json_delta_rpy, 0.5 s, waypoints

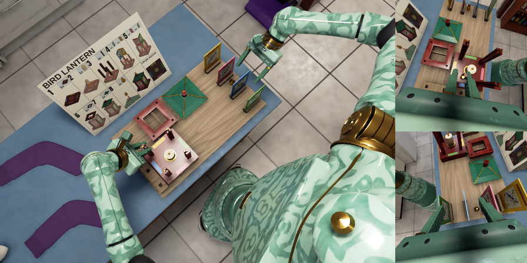R 353 -397 1057, 15 60 -79, 97 -24 0, 80. L 502 30 1062, -15 -56 -81, -97 25 1, 17. Base. Camera 278 56 1938, 12 -19 -98, -84 -54 0

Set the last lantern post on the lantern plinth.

{"right": {"position": {"x": -0.2, "y": 0.0, "z": 0.0}}, "left": {"position": {"x": 0.3, "y": 0.4, "z": -7.5}, "rotation": {"roll": 0.3, "pitch": -0.4, "yaw": -0.1}, "grip": 0.00}, "base": {"forward": 0.2, "left": -0.2, "turn_left": 0.0}}
